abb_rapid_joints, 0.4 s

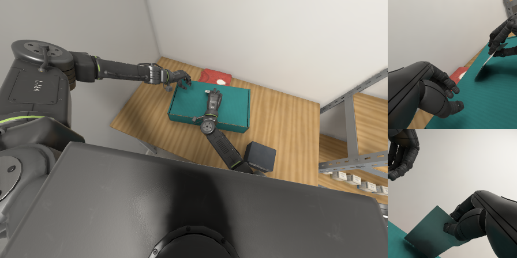R joints 9 2 -43 80 79 45 -73, 562 -4 954, 89 -2 -46, 46 -1 89, 0, tips 14 37 104, 17 44 105, 4 44 104, -10 40 101, -23 41 91. L joints 84 44 -121 88 30 2 70, 581 133 961, 11 -35 -93, -77 56 -30, 13, tips 13 -26 105, 18 -52 106, 3 -52 105, -11 -53 102, -23 -55 91. Torso joints 844. Base. Camera 112 12 1491, 40 7 -91, 18 -98 0
T_ROB_R: MoveAbsJ [9.3,2.0,-42.7,79.6,78.8,44.8,-72.8], vmax, fine, tool0;
T_ROB_R: g_MoveTo 0.0;
T_ROB_R: Set_thumb [13.9,36.6,103.7];
T_ROB_R: Set_index [16.6,44.1,105.4];
T_ROB_R: Set_middle [4.2,44.4,104.4];
T_ROB_R: Set_ring [-10.3,40.3,100.6];
T_ROB_R: Set_little [-23.2,40.8,91.0];
T_ROB_L: MoveAbsJ [84.1,44.0,-121.0,87.5,29.7,1.9,69.9], vmax, fine, tool0;
T_ROB_L: g_MoveTo 13.0;
T_ROB_L: Set_thumb [12.7,-26.4,104.6];
T_ROB_L: Set_index [17.8,-51.9,105.7];
T_ROB_L: Set_middle [3.3,-52.2,105.1];
T_ROB_L: Set_ring [-10.7,-53.1,102.3];
T_ROB_L: Set_little [-23.1,-54.8,91.4];
Set_torso [844.0];
Set_base [0.0,0.0,0.0];

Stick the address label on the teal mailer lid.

T_ROB_R: MoveAbsJ [8.3,2.4,-43.6,79.1,77.4,46.1,-71.0], vmax, fine, tool0;
T_ROB_R: Set_thumb [17.5,53.0,95.8];
T_ROB_R: Set_index [16.5,29.3,98.3];
T_ROB_R: Set_middle [4.2,38.6,101.3];
T_ROB_R: Set_ring [-10.3,40.1,100.5];
T_ROB_R: Set_little [-23.3,40.8,91.0];
T_ROB_L: g_MoveTo 12.9;
T_ROB_L: Set_thumb [12.7,-26.2,104.6];
T_ROB_L: Set_index [17.8,-52.6,105.1];
T_ROB_L: Set_middle [3.3,-52.9,105.8];
T_ROB_L: Set_ring [-10.7,-53.9,102.3];
T_ROB_L: Set_little [-23.2,-55.6,91.4];
Set_base [-0.2,0.1,0.0];
